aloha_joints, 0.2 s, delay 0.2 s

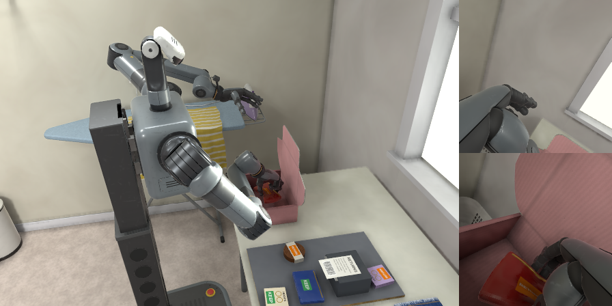R joints 35 14 -78 95 -1 -80 83, 452 110 80, 0 -1 -100, 99 11 0, 53, tips 16 12 124, 27 81 125, 6 81 125, -13 40 65. L joints 75 141 -95 143 -101 2 -91, 438 270 413, 50 -69 -52, -82 -58 -2, 96, tips 17 13 122, 29 -106 123, 6 -107 125, -18 -107 121. Torso joints 715. Base. Camera -17 -999 1034, 22 82 -53, 95 -30 -5
[1.315, 2.467, -1.657, 2.492, -1.756, 0.034, -1.596, 1.00, 0.017, 0.013, 0.122, 0.029, -0.106, 0.123, 0.006, -0.107, 0.125, -0.018, -0.107, 0.121, 0.604, 0.250, -1.364, 1.652, -0.022, -1.396, 1.446, 0.55, 0.016, 0.012, 0.124, 0.027, 0.081, 0.125, 0.006, 0.081, 0.125, -0.013, 0.040, 0.065, 0.715, 0.000, 0.000, 0.000]

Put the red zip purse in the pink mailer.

[1.304, 2.468, -1.647, 2.494, -1.748, 0.029, -1.599, 1.00, 0.017, 0.013, 0.122, 0.029, -0.106, 0.124, 0.006, -0.107, 0.125, -0.018, -0.107, 0.121, 0.574, 0.227, -1.409, 1.505, -0.072, -1.263, 1.502, 0.51, 0.016, 0.015, 0.124, 0.027, 0.079, 0.125, 0.006, 0.080, 0.125, -0.013, 0.040, 0.065, 0.714, 0.000, 0.000, 0.000]
